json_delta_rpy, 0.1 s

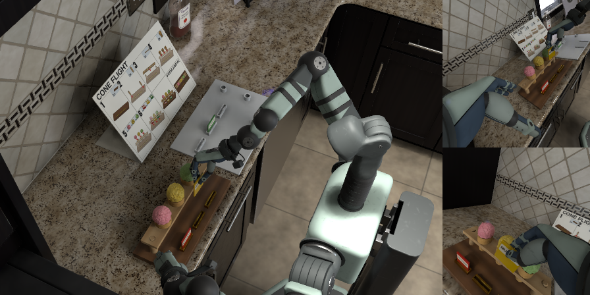R 480 42 199, 6 53 -84, 98 14 16, 0, tips 13 33 104, 17 45 106, 3 43 104, -10 40 102. L 382 332 258, -14 -39 -91, -94 33 0, 81, tips 13 10 103, 18 -89 104, 3 -90 105, -11 -90 102. Base. Camera 64 819 1506, 25 -56 -79, -90 -43 2

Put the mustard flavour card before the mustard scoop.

{"right": {"position": {"x": -3.8, "y": 7.1, "z": -16.2}}}
